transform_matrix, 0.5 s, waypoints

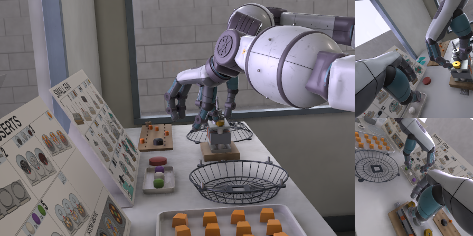R 658 -30 131, 0 0 -100, 78 62 0, 28, tips 21 34 153, 30 82 155, 6 82 155. L 744 97 147, 25 -24 -94, -69 64 -35, 40, tips 22 -28 153, 30 -88 154, 6 -88 154. Base. Camera 707 1263 386, 5 -98 -20, -100 -4 -5
right matrix: -0.621 0.784 -0.001 0.658 0.784 0.621 -0.001 -0.030 0.000 -0.002 -1.000 0.131; gripper: 0.028; thumb: 0.021 0.034 0.153; index: 0.030 0.082 0.155; middle: 0.006 0.082 0.155
left matrix: -0.683 -0.686 0.252 0.744 -0.731 0.640 -0.237 0.097 0.002 -0.346 -0.938 0.147; gripper: 0.040; thumb: 0.022 -0.028 0.153; index: 0.030 -0.088 0.154; middle: 0.006 -0.088 0.154
base: 0.000 0.000 0.000

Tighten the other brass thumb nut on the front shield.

right matrix: -0.621 0.784 -0.001 0.658 0.784 0.621 -0.001 -0.030 0.000 -0.002 -1.000 0.118; thumb: 0.021 0.033 0.153; middle: 0.006 0.082 0.154
